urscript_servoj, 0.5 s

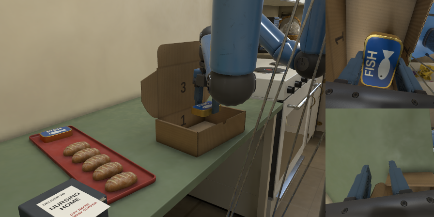R joints 13 -6 131 0 -111 -104, 407 -294 980, 24 -6 -97, -97 -1 -24, 36. L joints -46 -1 111 -3 -108 135, 327 -28 896, 5 1 -100, -100 0 -5, 60. Torso joints 744. Base. Camera -216 702 1172, 69 -66 -30, -70 -71 -2
servoj([0.2336, -0.1027, 2.2888, -0.0013, -1.9351, -1.8114]) # right
rq_move(157) # right
servoj([-0.8071, -0.0220, 1.9432, -0.0447, -1.8928, 2.3588]) # left
rq_move(93) # left
set_torso([0.744])
set_base([0.000, 0.000, 0.0000])

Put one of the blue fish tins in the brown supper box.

servoj([0.2324, -0.1028, 2.2890, -0.0012, -1.9352, -1.8104]) # right
servoj([-0.8506, 0.1416, 1.6180, -0.0420, -1.7250, 2.4196]) # left
rq_move(104) # left
